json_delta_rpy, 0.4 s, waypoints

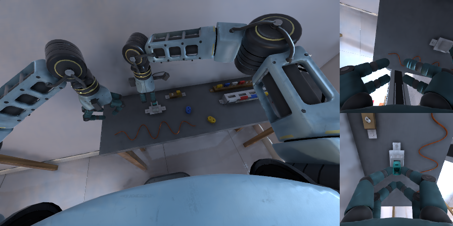R 462 22 944, 0 0 -100, -100 -3 0, 11, tips 19 -13 130, 19 15 130, -19 5 130, -19 -5 130. L 392 171 975, 0 0 -100, 29 -96 0, 23, tips 19 20 109, 19 -20 109, -19 -20 109, -19 20 109. Base. Head -10 58. Camera 122 -11 1358, 52 -9 -85, -17 -98 0

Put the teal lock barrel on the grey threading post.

{"right": {"position": {"x": 0.0, "y": 0.0, "z": -12.7}, "grip": 0.00, "thumb": {"thumb_x": 0.0, "thumb_y": 11.0, "thumb_z": -4.4}, "index": {"index_x": 0.0, "index_y": -18.9, "index_z": -8.0}, "middle": {"middle_x": 0.0, "middle_y": -17.0, "middle_z": -9.3}, "ring": {"ring_x": 0.0, "ring_y": 17.0, "ring_z": -9.3}}, "left": {"position": {"x": 0.0, "y": -0.1, "z": 0.0}, "thumb": {"thumb_x": 0.0, "thumb_y": 0.2, "thumb_z": 0.1}, "index": {"index_x": 0.0, "index_y": -0.3, "index_z": 0.1}, "middle": {"middle_x": 0.0, "middle_y": -0.3, "middle_z": 0.1}, "ring": {"ring_x": 0.0, "ring_y": 0.0, "ring_z": 0.2}}, "head": {"pan": 0.1, "tilt": 0.0}}
